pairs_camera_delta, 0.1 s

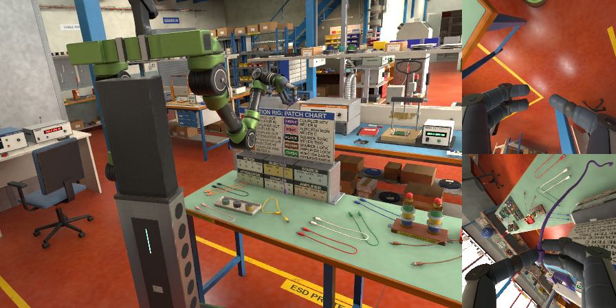R 306 -245 1499, 63 76 -16, -21 36 91, 4, tips 0 -9 126, 12 12 130, -12 12 131. L -456 163 1870, 5 82 57, -99 11 -8, 26, tips 0 22 129, 12 -21 131, -12 -21 131. Base. Camera 838, -9 -94 -33

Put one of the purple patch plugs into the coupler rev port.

R: position x=+7 y=+10 z=+2 rotation rx=+0.6 ry=-1.2 rz=+0.4 grip=-4 thumb thumb_x=+0 thumb_y=+12 thumb_z=-7 index index_x=+0 index_y=-12 index_z=-7 middle middle_x=+0 middle_y=-14 middle_z=-8 | L: position x=+0 y=+0 z=+0 thumb thumb_x=+0 thumb_y=-1 thumb_z=+0 index index_x=+0 index_y=+0 index_z=+0 middle middle_x=+0 middle_y=+0 middle_z=+0 | base forward=+0 left=+0 turn_left=+0.0
